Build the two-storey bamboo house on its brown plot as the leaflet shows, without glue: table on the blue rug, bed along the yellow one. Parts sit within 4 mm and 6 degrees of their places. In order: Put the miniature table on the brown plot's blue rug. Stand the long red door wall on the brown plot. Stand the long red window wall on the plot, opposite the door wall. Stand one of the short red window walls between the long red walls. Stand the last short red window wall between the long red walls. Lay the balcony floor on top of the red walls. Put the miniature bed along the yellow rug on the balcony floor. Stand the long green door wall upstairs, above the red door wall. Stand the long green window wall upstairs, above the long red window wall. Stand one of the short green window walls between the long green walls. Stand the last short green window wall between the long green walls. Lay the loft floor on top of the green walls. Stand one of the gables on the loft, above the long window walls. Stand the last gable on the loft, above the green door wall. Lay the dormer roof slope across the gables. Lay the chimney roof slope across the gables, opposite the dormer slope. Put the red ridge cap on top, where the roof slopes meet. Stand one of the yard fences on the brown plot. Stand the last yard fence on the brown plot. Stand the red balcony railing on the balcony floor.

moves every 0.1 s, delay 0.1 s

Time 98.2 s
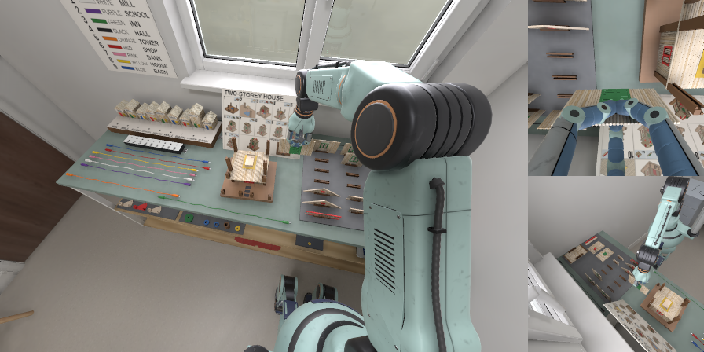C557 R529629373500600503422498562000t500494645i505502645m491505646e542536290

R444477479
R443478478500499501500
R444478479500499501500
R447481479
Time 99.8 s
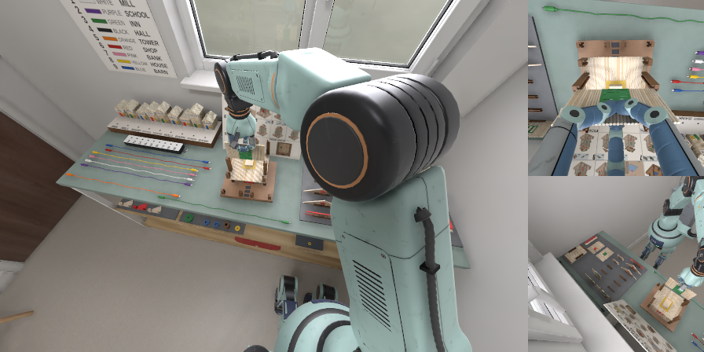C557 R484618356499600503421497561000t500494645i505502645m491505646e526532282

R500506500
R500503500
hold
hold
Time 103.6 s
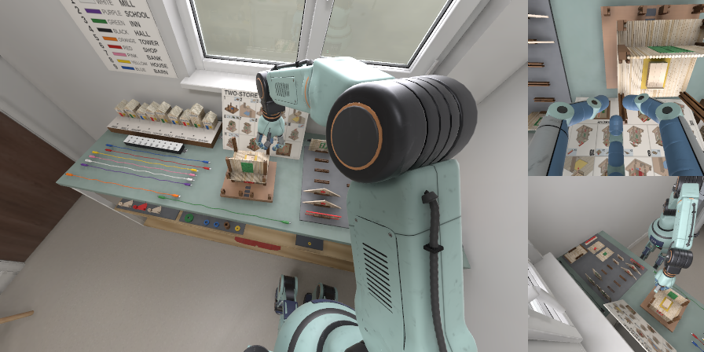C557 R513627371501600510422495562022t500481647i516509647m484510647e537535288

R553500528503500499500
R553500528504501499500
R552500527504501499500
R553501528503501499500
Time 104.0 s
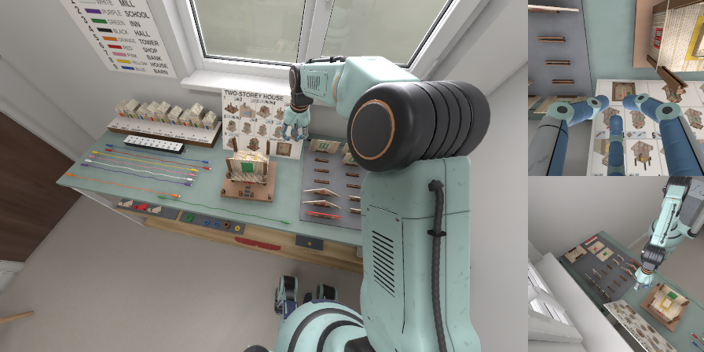C557 R536627383502599514422493562022t500481647i516509647m484510647e546539293

R553501529503501499500
R552503528504500499500
R552506527504500498500
R549512525504501498500
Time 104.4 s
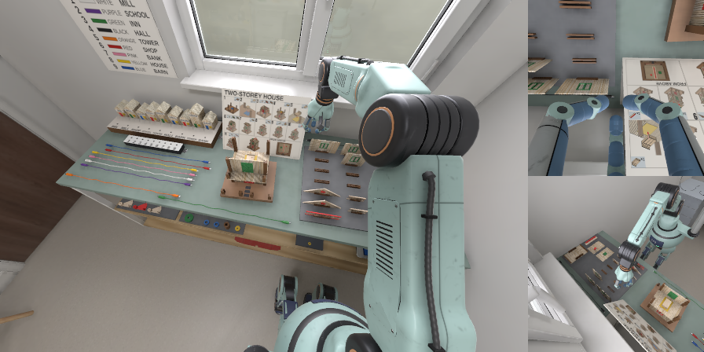C557 R559628396503598518422491562022t500481647i516509647m484510647e555549299

R545520524504501499500
R537526520
R528531515502500499500
R519536510
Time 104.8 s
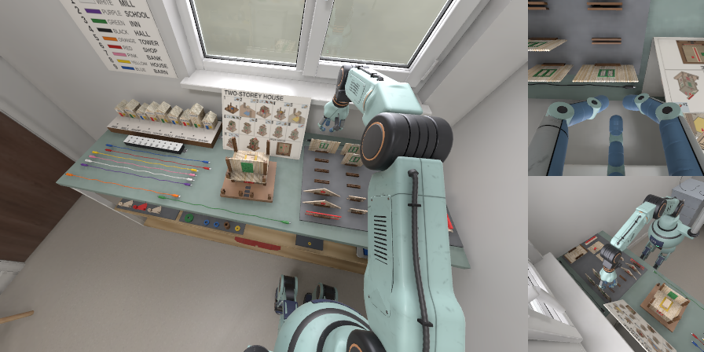C557 R576639404504598521423490562022t500481647i516509647m484510647e563562306

R512538506
R506533504
R502526501
R500514500
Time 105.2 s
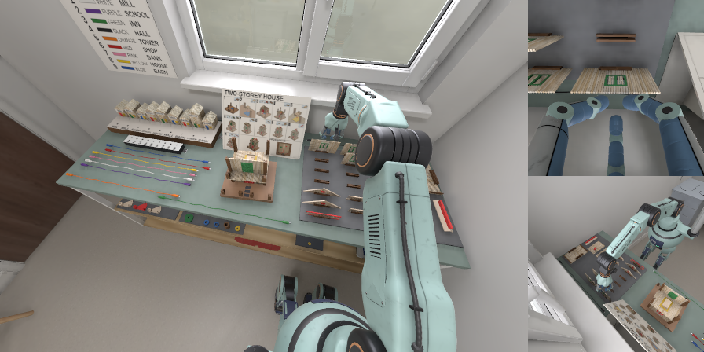C557 R579653406505597522423490562022t500481647i516509647m484510647e565571309

hold
hold
hold
R500507500
R500514500501501501500
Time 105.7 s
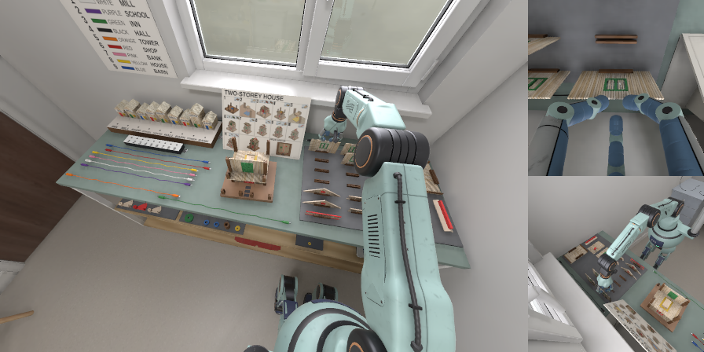C557 R579654406505597522423489562022t500481647i516509647m484510647e565572309

R500519499
R501519500
R500518500
R500514500
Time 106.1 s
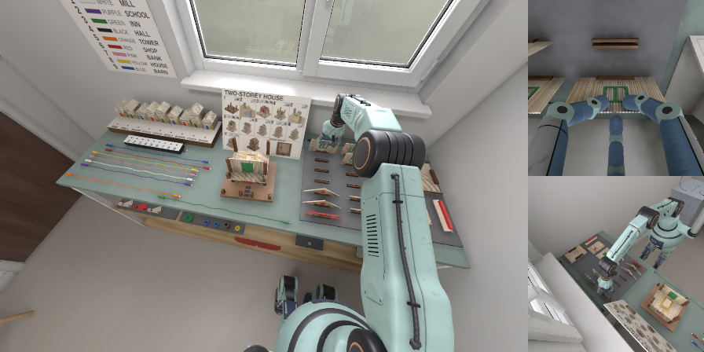C557 R579662406504597523423488563022t500481647i516509647m484510647e565575310

R500508500
hold
R500500500
Rt500505500i496498500m505497500
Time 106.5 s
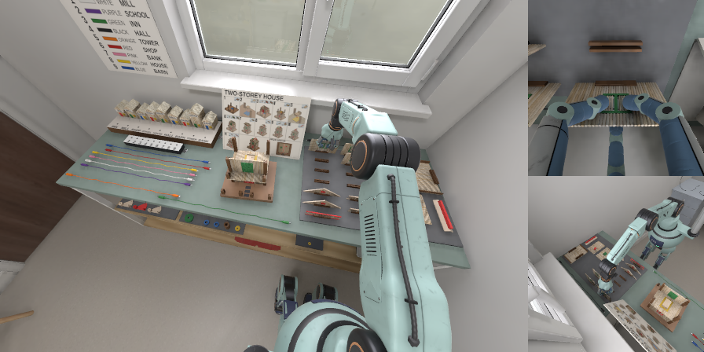C557 R579665406504597523423488563022t500481647i516509647m484510647e565576310

hold
Rt500505500i496498500m505497500
Rt500505500i495498500m505497500
Rt500505500i496498500m505497500
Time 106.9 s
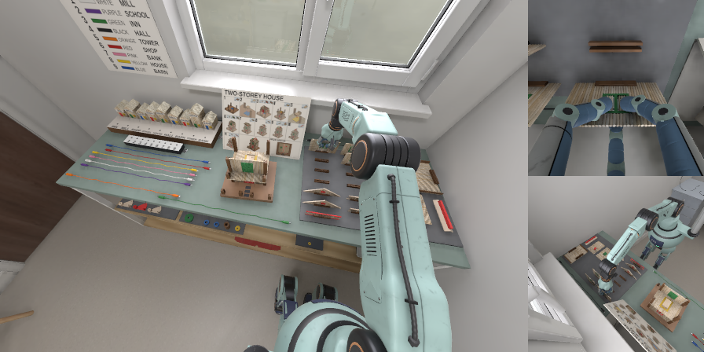C557 R579665406504597523423488563010t500487647i512507647m489507647e565576310

Rt500505500i495497500m503498500
Rt500506500i495497500m501499499
Rt500506499i495497499
Rt500505497i495497497m508495496
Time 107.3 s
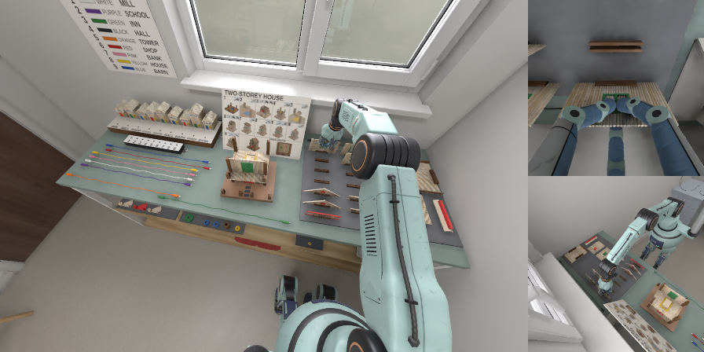C557 R579665406504597523423488563004t500492648i508504647m488507648e565576310

Rt500512492i485492489m519489488
Rt500519487i477487481m528484480
Rt500521486i474486478m530482476
hold
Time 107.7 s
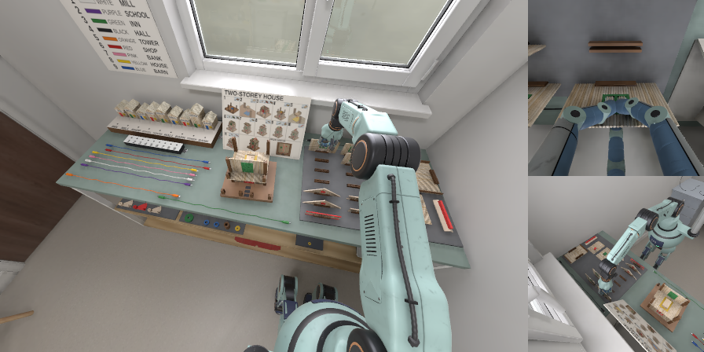C557 R579665406504597523423488563000t500494646i506502645m490506647e565576310

Ri475487480
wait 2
R500490500
R500479500
R500466500
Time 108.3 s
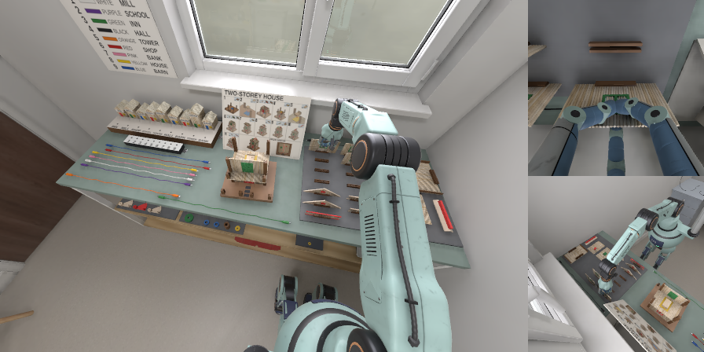C557 R579662406504597523423488563000t500494646i506502645m491506647e565574309

R500457499m528483477
R499446499
R497441499
R491441497
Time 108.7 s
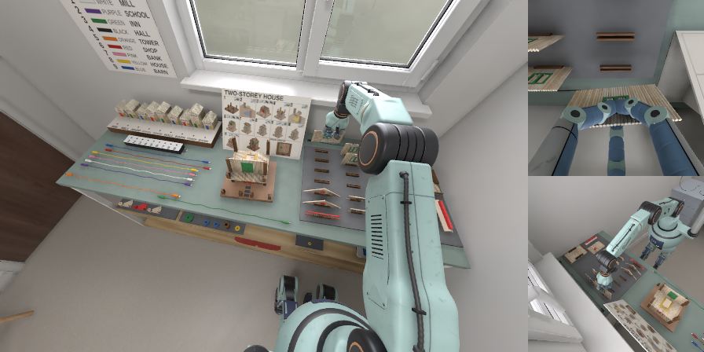C557 R579642406504597523423488563000t500494646i506502645m491506647e564563306

R483443495
R472450493
R461459490499500501500
R451470488
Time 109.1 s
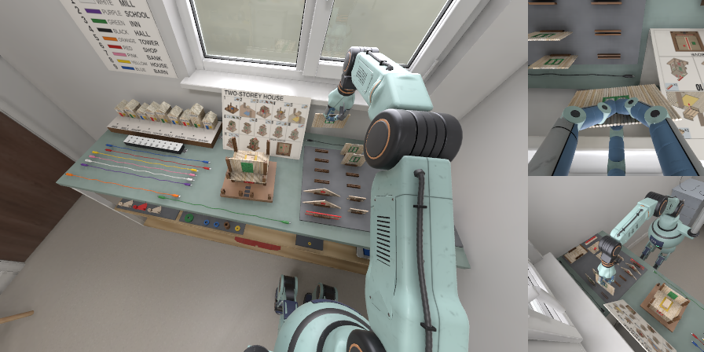C557 R570619403504597523423488563000t500494646i506502645m492506647e559552301

R446480487499499500500
R443489486
R441495485
R441499485500499501500
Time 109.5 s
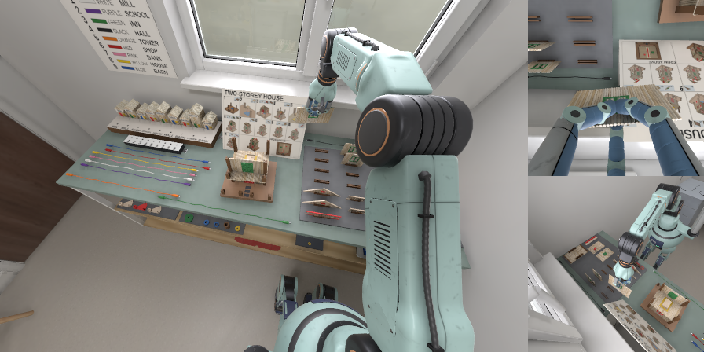C557 R546611397504597523423488562000t500494646i506502645m492506647e548544296

R441500485
R442500486
R441500486499499500500
R441500486499498500500
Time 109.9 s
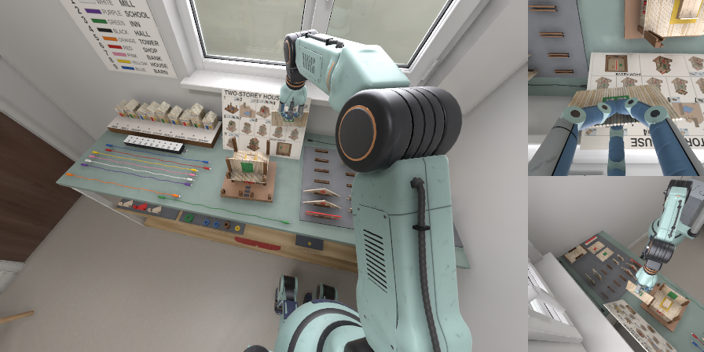C557 R520611391503597523422488562000t500494646i506502645m492506647e537541293

R442501486
R446503486500499501500
R453505488
R464506492
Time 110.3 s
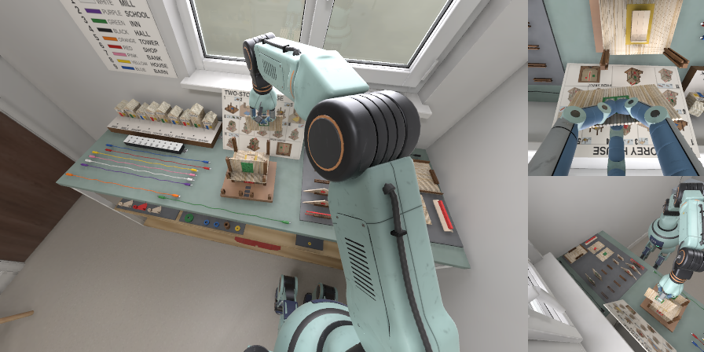C557 R496612385502597523421488560000t500494646i506502645m492506647e527543291

R476508495
R489506497
hold
hold
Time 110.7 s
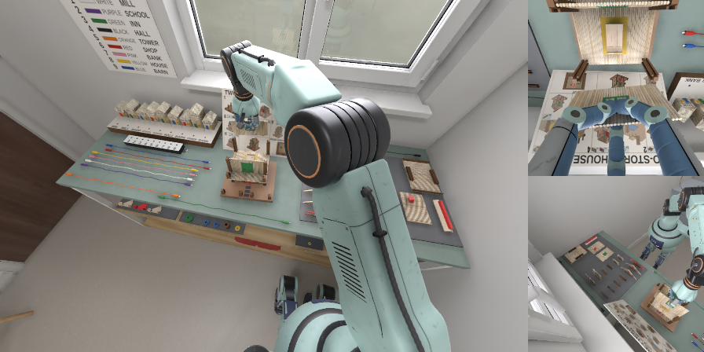C557 R487615383502597523421488560000t500494646i506502645m492506647e524544291

R500500500
R500501500499500500500
R500502501496501501500
R501503502494503502500
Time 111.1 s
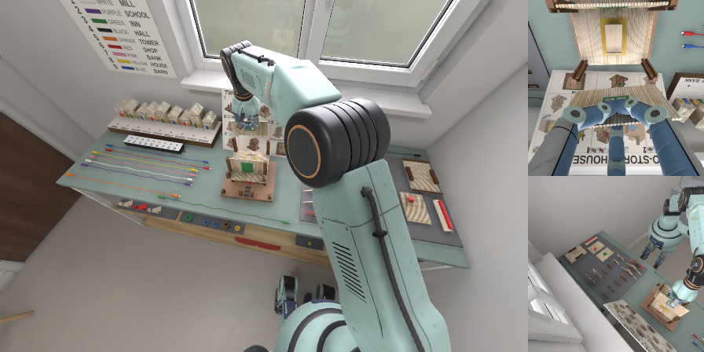C557 R487615383502598521421488561000t500494646i506502645m492506647e523546293

R501505502493504502500
R501505501493504502500
R501505501493503501500
R501506500495502501500
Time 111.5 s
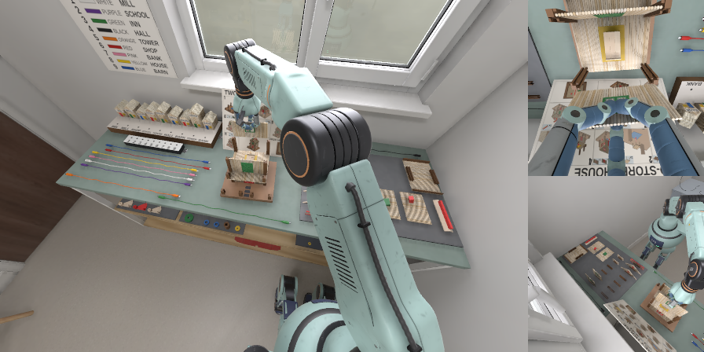C557 R488617383500599511425493566000t500494646i506502645m492506647e522555298

R500508500
R500508500
hold
hold
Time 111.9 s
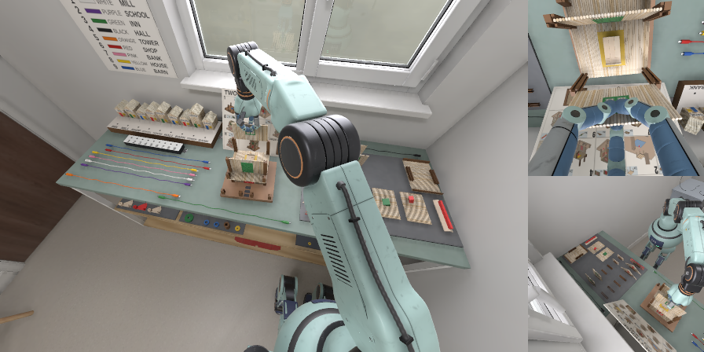C557 R488620383499600508426494567000t500494646i506502645m492506647e522556299

R500500500
hold
R500502500
R500510500
R500520500
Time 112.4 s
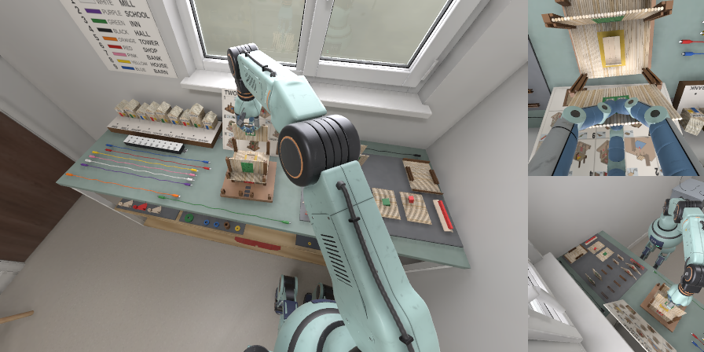C557 R488621383499600508426494567000t500494646i506502645m492506647e522556299

R500527500
R500531500
R501529500
R501525501
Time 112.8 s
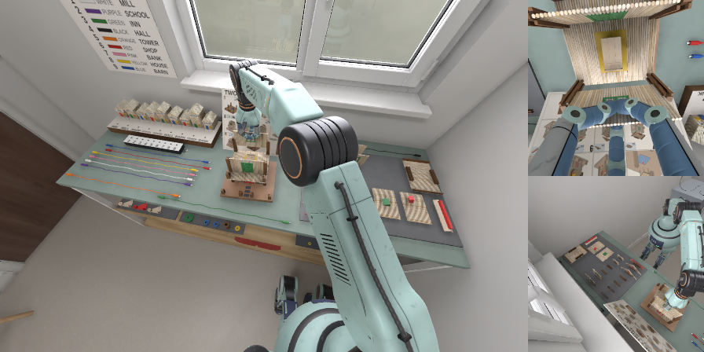C557 R488633383499600508426494567000t500494646i506502645m492506647e522558300

R500518501
R500512500
R500505500
hold
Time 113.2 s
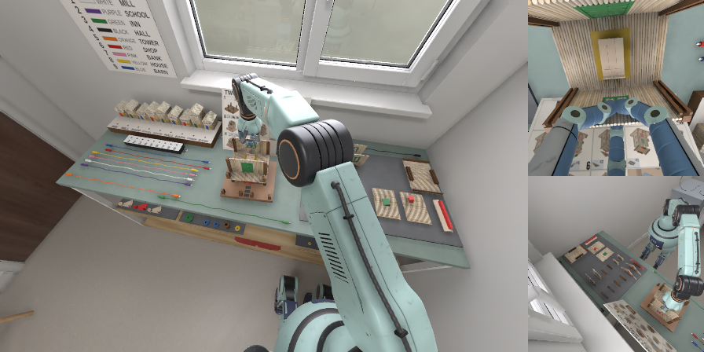C557 R488640383499600508426494567000t500494646i506502645m492506647e522560300

hold
Rt500511494i486493491m515490490
Rt500499500i499500500m501500500
Rt500498500i502501500m498501500
Rt500496500i503502500m497502500
Rt500491500i508505500m492504499
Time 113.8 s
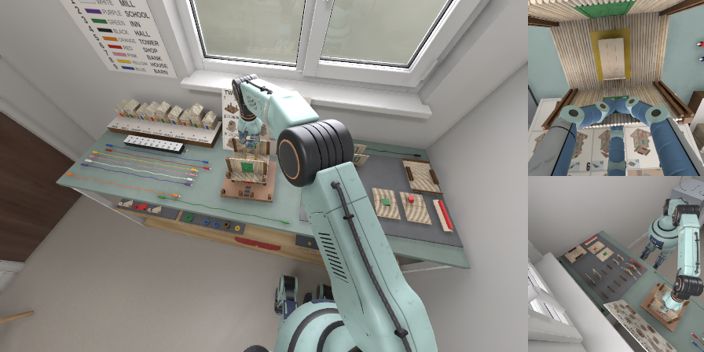C557 R488640383499600508426494567005t500491646i509503646m489508647e522560300

Rt500490500i508506500m492504499
Ri507506501m496501500
Rt500497500i503503501
R500494500
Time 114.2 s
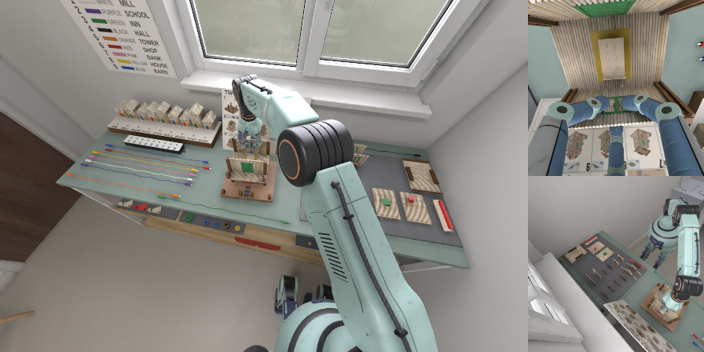C557 R488640384499600508426494567022t500481646i516509646m483510647e522560300

R500484500
R501477500
R502476500
R512481500499500500500
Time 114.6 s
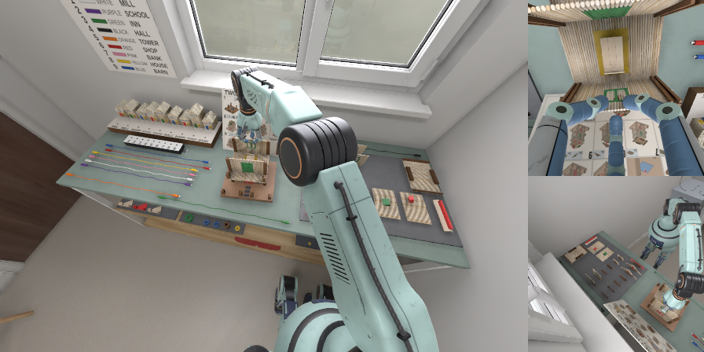C557 R488631383499600508426494567022t500481646i517509647m483510647e523557299

R529488501
R545493501500500500500
R555496500
R560498500501499499500
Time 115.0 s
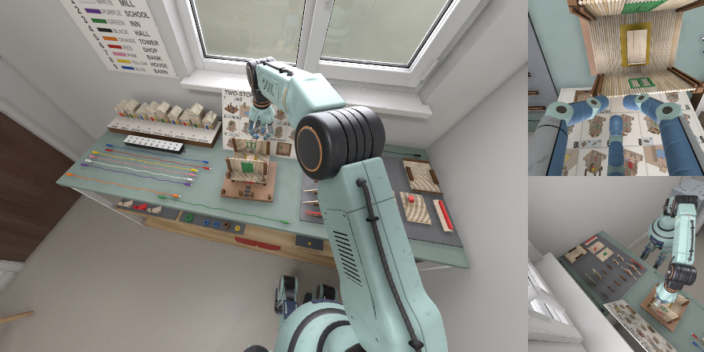C557 R506628384499600508426494567022t500481646i517509647m483510647e532549297

R560499501
R560499501
R561500501501499499500
R562501500
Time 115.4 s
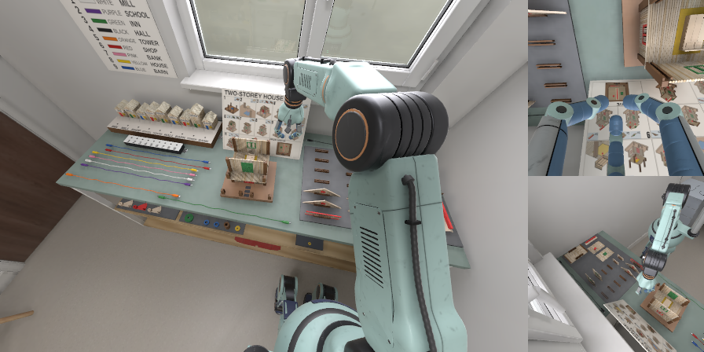C557 R532627384500600509425494566022t500481646i517509647m483510647e545543295

R562500500
R561500501500500499500
R560500501501499499500
R561500501
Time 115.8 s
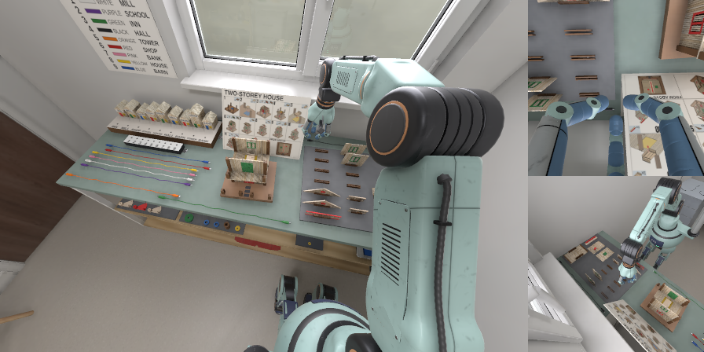C557 R559628384500599510424494565022t500481646i517509647m483510647e556541294

R561500501501500499500
R561501501501500498500
R560503501
R560507501501499499500
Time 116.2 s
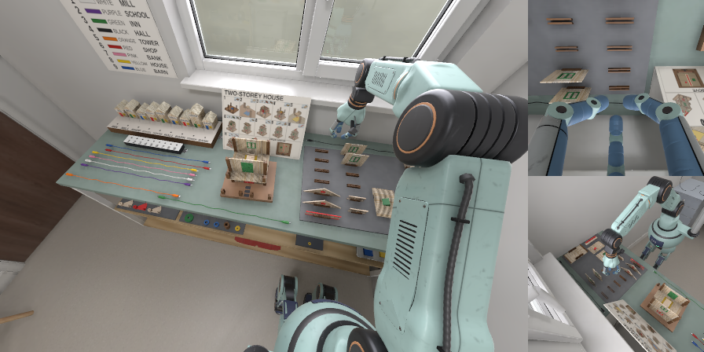C557 R585628384501599511424494564022t500481646i517509647m483510647e567544295

R558514501
R550522500
R539528500
R528533500501500499500
